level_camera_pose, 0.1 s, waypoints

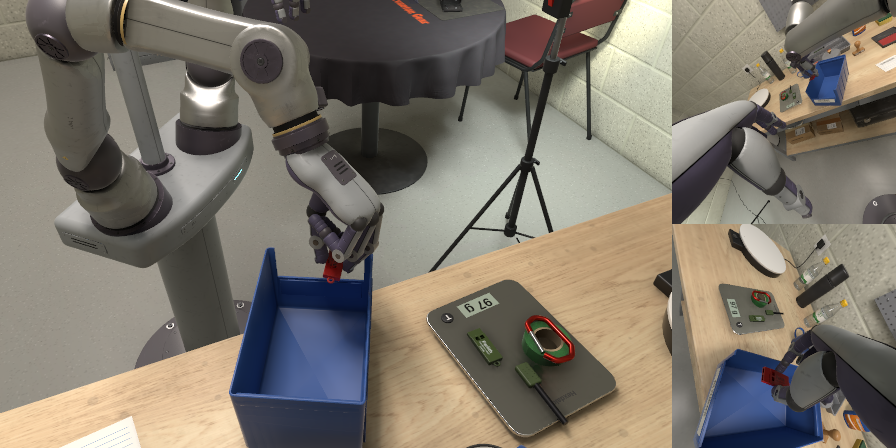R -11 495 497, -20 97 -13, 86 11 -51, 0, tips 16 35 136, 24 68 138, 5 31 80, -11 28 70. L -123 324 908, 0 100 0, -68 0 74, 106, tips 17 12 136, 28 -115 137, 5 -116 138, -18 -116 134. Camera 1568, -1 66 75, 100 2 0
R497624374480597487586511449000t500500500i500500500m500500500r500500500 L469581477500600500432500574106t500500500i500500500m500500500r500500500

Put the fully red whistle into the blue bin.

R489627375477597491582514444000t502509498i499491497
